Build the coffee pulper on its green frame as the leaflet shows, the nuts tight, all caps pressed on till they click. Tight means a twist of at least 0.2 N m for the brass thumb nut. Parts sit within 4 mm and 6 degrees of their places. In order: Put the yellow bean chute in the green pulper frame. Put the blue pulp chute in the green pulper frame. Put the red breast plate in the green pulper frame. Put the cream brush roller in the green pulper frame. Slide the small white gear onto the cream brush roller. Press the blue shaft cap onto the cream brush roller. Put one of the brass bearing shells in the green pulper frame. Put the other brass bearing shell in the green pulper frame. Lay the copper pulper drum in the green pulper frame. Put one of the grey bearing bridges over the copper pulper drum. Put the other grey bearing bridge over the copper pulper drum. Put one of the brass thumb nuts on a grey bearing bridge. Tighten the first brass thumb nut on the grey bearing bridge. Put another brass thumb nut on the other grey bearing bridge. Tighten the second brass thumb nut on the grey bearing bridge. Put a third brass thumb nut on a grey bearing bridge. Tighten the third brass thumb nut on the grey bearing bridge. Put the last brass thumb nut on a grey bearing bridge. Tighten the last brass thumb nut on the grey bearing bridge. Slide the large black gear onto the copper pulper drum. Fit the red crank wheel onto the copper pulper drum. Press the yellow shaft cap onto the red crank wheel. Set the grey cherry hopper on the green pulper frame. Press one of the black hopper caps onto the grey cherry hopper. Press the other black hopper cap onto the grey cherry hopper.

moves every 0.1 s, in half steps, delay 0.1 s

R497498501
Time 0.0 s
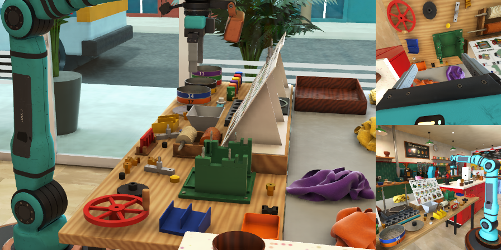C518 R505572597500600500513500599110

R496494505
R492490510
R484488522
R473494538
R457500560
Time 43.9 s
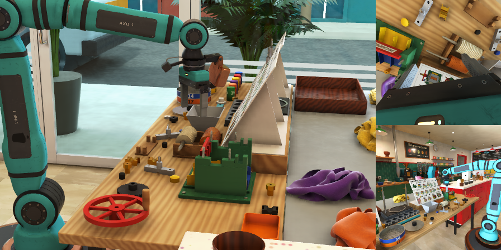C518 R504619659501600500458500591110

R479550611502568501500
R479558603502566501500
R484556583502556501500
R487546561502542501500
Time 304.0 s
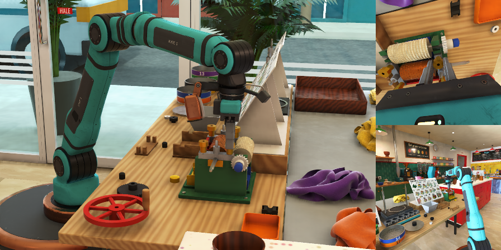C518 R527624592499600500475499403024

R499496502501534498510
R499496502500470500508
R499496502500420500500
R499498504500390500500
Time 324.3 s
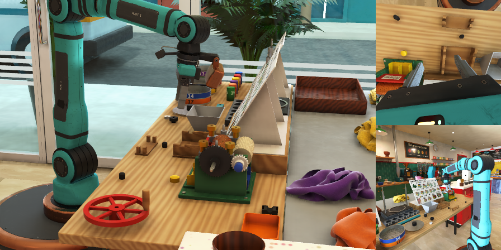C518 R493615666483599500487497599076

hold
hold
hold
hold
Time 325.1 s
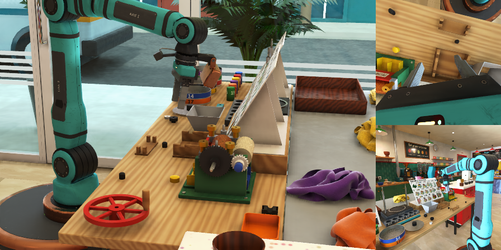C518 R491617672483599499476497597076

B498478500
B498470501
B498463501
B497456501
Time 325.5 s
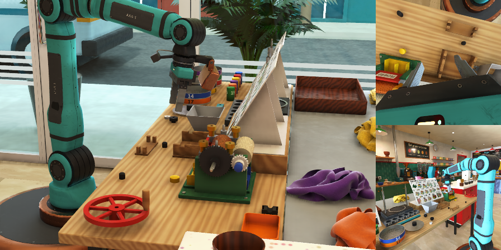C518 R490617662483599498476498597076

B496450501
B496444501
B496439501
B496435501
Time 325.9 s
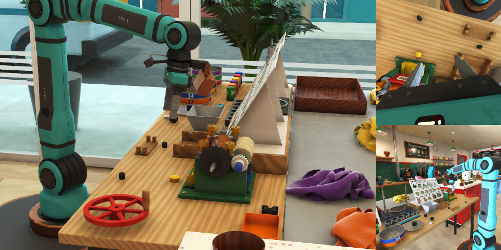C518 R486617641483599498476498597076

B496431501
B495428501
B495426501
B495425501
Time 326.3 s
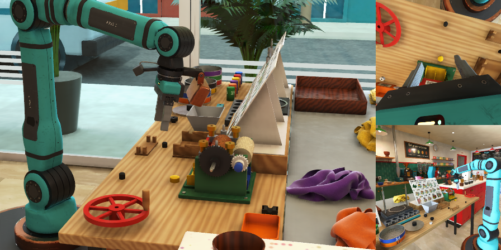C518 R480617613483599498476497597076

B495425501
B495425501
B495426501
B495428501
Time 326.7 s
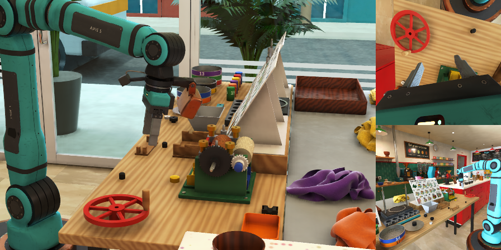C518 R475617583483599498476497597076

B496431501
B496435501
B496439501
B496444501
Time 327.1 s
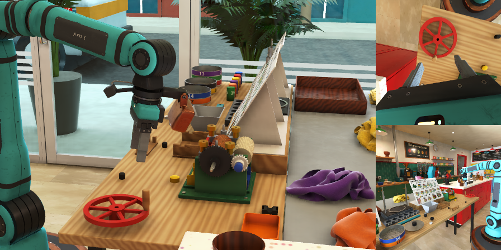C518 R470617555483599499475497597076

B497450501
B497457500
B497463500
B498470501
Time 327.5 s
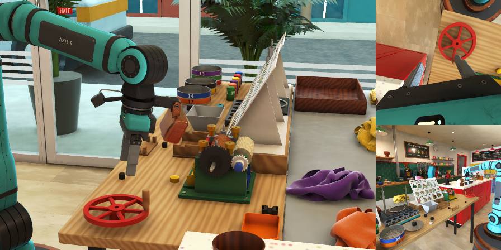C518 R466617536483599498475497597076

B499477501
B499485500
hold
hold
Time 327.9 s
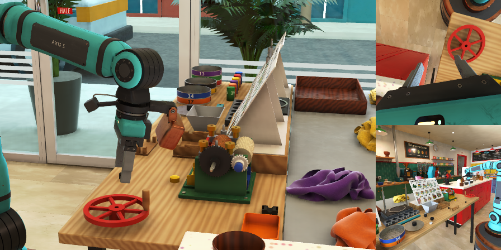C518 R464617527483599499475497597076

hold
hold
hold
hold
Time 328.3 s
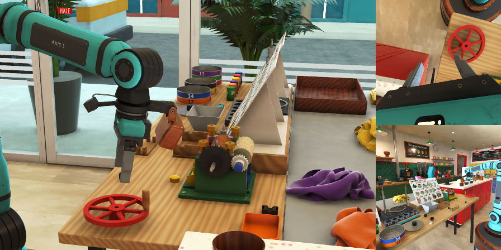C518 R465617527483599498475497597076

R494494506500492500500
R486492510501482498500
R477496520501466496500
R468506527502454494500
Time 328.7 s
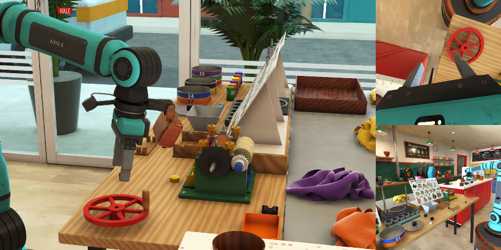C518 R463617529485599497465497594076

R459518535502438494500
R451526541502428492500
R449534547502422492500
R450538551504420493500
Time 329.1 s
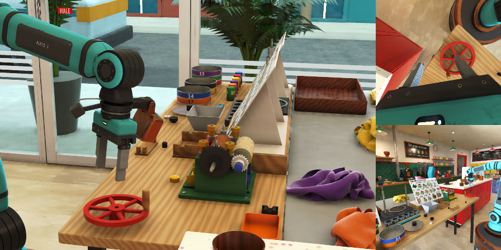C518 R456620535490599494434498575076

R461544555506420496500
R473548556508420496500
R491552554508420496500
R504552552508420496500
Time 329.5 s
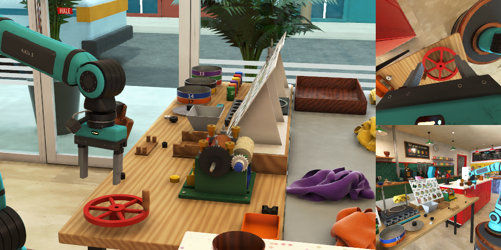C518 R450629545496600494406499533076

R521552551509420497500
R532552550509422499500
R534546543508432501500
R531538533506446500500
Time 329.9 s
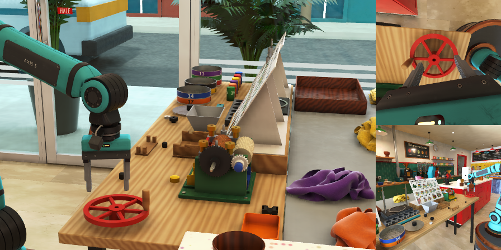C518 R454639554500600498401500483076

R518522521504468499500
hold
hold
R498496499500500500500
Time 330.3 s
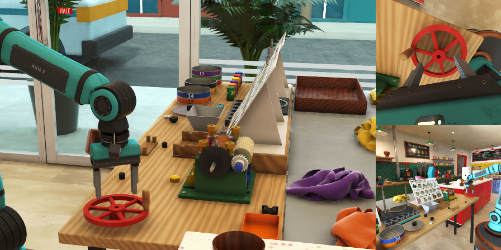C518 R457643557500600500407500464076

hold
hold
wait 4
R497522501
R497544501
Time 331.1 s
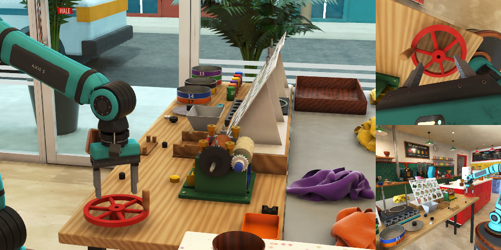C518 R457643557500600500407500464076

R497564501
R497564501
R497556501
R497542501
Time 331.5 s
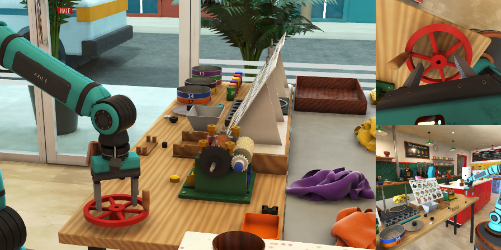C518 R457653557500600500407500464076

R498522499
hold
R497500501
R499498502501500498460
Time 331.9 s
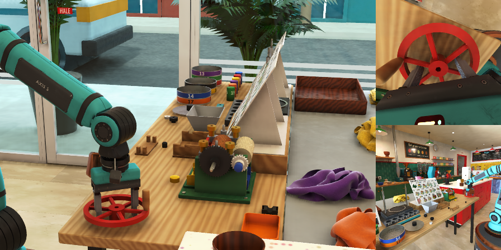C518 R457659557500600500407500464076

R499498502501500498460
R500498500500500500460
R498498499500500500460
R498498499500498500460
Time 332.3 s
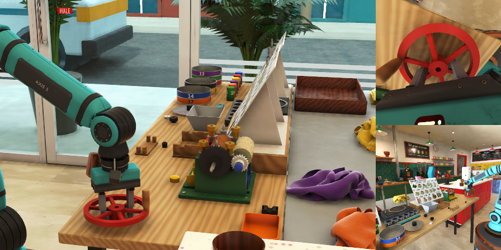C518 R457659557500600500407500464054

R498498499500500500460
R498498499500500500500
hold
hold
hold
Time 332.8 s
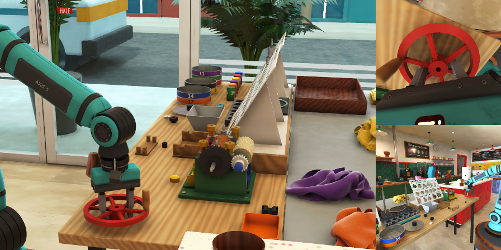C518 R457659557500600500407500464054

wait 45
R498494499
R497476501
R499456502
R501440504503508505500
R499438508504516514500
R503442516509526524500
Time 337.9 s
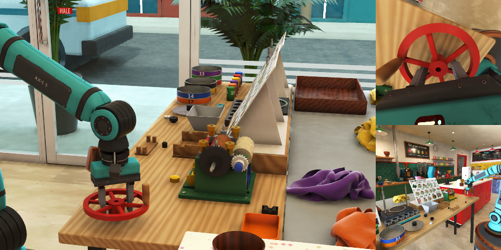C518 R457653557499600501406500465054

R511446525513532532500
R528448530518536535500
R545450531520538536500
R549458524522538537500
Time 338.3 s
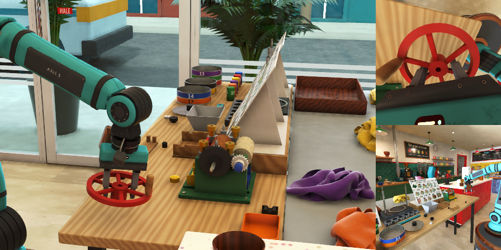C518 R459644561483598510403485483054

R546466519526540536500
R544472514529542535500
R546472513531542533500
R553472513534542532500
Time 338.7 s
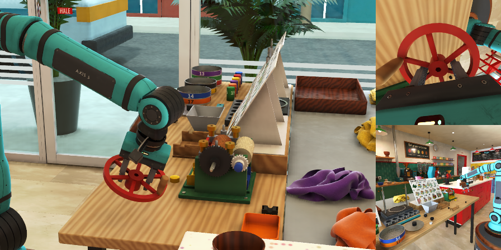C518 R467638565466589531407464503054

R557472512536542531500
R563474512538544527500
R566474509539544523500
R566474509542544520500
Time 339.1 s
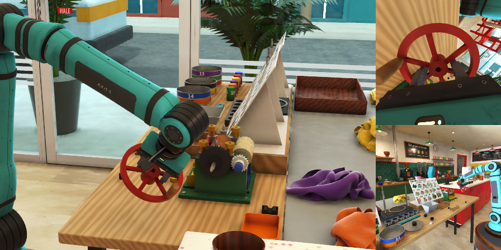C518 R478634567462572558419444517054

R565476506543542518500
R565480506543542516500
R565482506544542512500
R568488503545544510500
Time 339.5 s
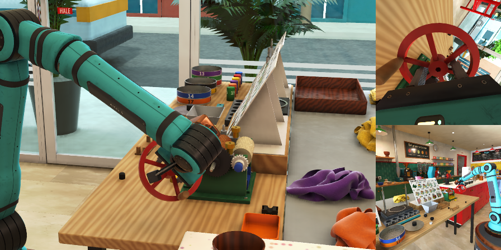C518 R490631569474550583431430520054

R573492501546544507500
R577498498545544504500
R577506496546544500500
R567510494540540498500
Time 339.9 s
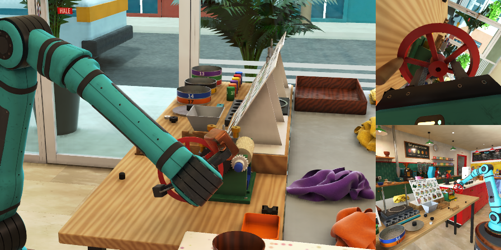C518 R503630569497523597440422517054

R553512492535534497500
R531506495522522497500
hold
hold
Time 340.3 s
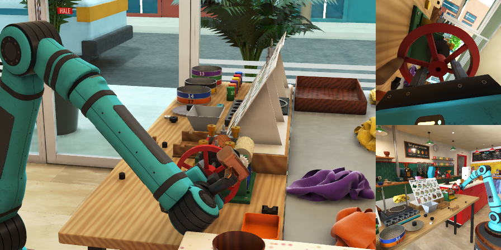C518 R514633567518501598442419511054

hold
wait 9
R499494504
R499494508499500502500
R501494515
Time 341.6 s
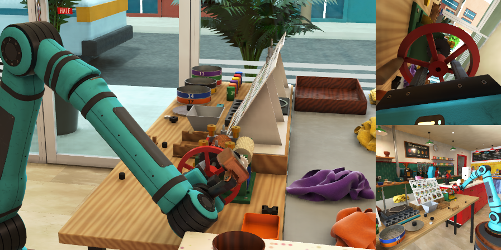C518 R514633567519500598442419511054

R501494521
R502494526
R502494526
R502496526
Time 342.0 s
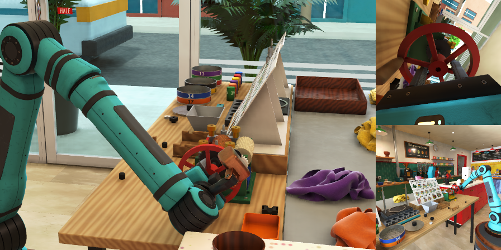C518 R515633570519500598443419511054

R503496524
R501496517
hold
hold
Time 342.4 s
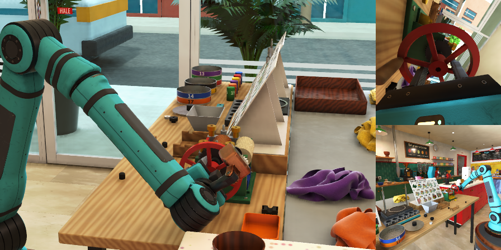C518 R515633574519500598443419511054

hold
R501496515
R505496529
R507496538
R505496537
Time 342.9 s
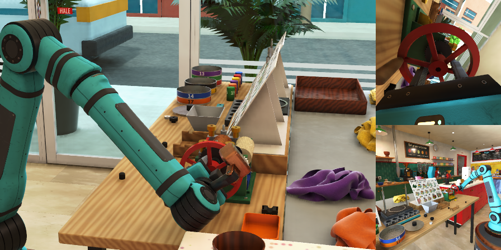C518 R516633576519500598443419511054

R503496530498500499500
R503496524
R501496515
hold
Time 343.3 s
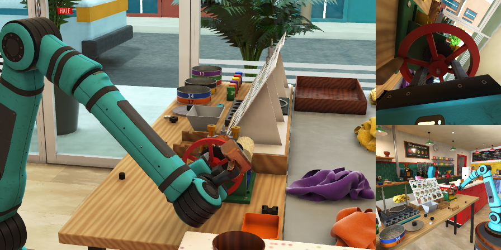C518 R517633582519501598443419511054

hold
R499496504500500500522
R497496501
hold
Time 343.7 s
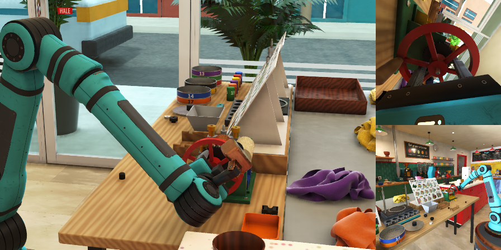C518 R517632582519500598443419511075

hold
hold
hold
hold
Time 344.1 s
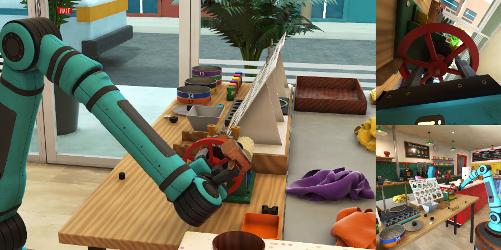C518 R517632582519500598443419511076

hold
R494496479
R491496457498500499500
R487498435495502496500
R486498432491504495500
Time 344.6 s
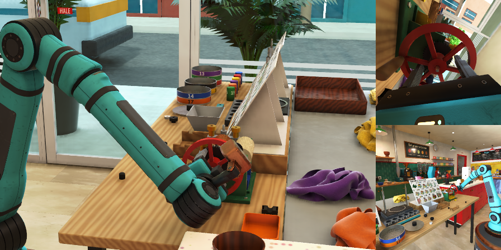C518 R516632579519501598443419511076

R486498445490504492500
R489490463488504492500
R488474486488504492500
R486454504486506491486
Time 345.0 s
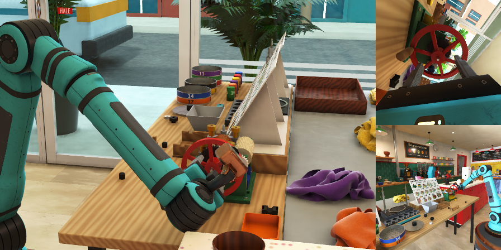C518 R514632568521505598440422517076

R482436522472512483500
R483426534456518473472
R482414543445522469500
R482406549442522471488
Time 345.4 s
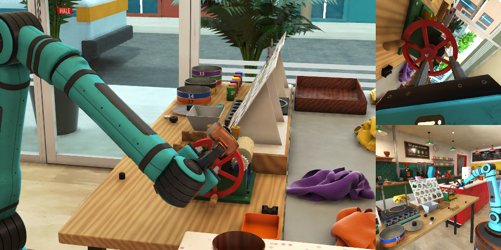C518 R512623570529518594434432533048

R481402551442522473500
R480406556443522475500
R476426562442522477500
R474452567442522479500
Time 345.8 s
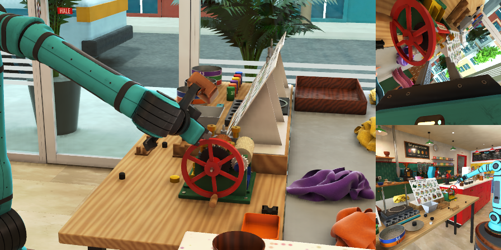C518 R509606579546543578431462562036

R470488574445520482500
R466520577452518485500
R466554579470512490500
R466576579485506495500
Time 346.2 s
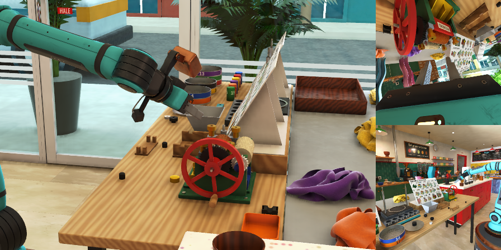C518 R504602592560560553437494578036

R468594574
R470600568
R469604562
R473606558
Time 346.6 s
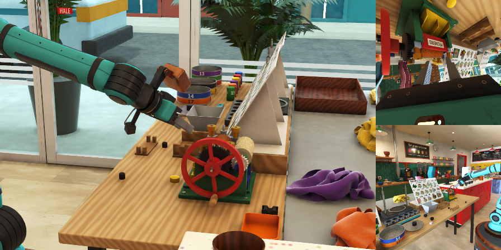C518 R498617606563562547439501579036

R474608555
R478604550
R480588542
R483566532
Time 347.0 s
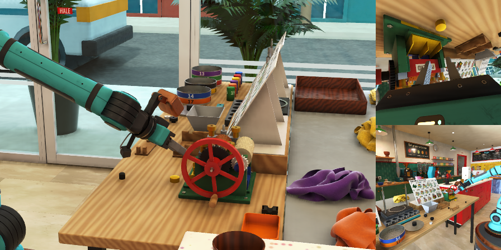C518 R494637616563562548439501579036

R488536517
R493514508
R497502501
hold
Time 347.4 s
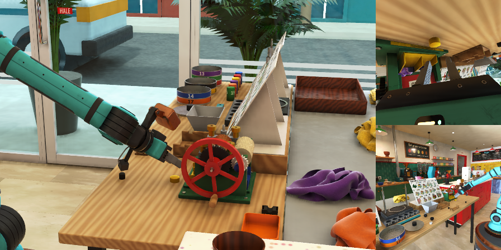C518 R492646620563562548439501579036

hold
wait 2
R499498497
hold
hold
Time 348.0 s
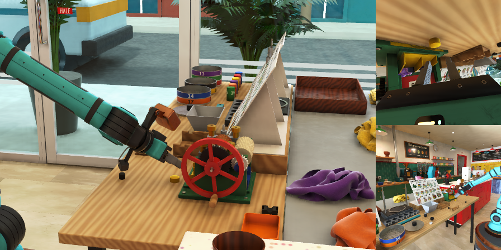C518 R492646620562562548439500579036

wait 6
R497514501
R497530501
R497544501
R500544500
